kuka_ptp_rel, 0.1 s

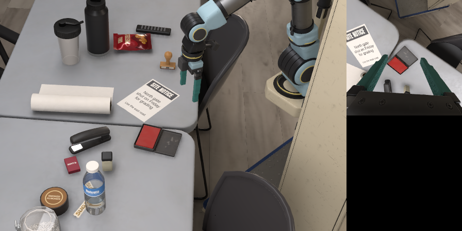R joints 17 8 -3 112 1 60 -3, 559 -272 206, 0 1 -100, 30 96 1, 80. Torso joints 522. Camera 1534 641 1371, -51 -51 -69, -74 67 5

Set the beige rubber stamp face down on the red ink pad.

PTP_REL {A1 1.92, A2 -0.30, A3 -1.32, A4 0.64, A5 0.30, A6 -0.38, A7 -1.64}
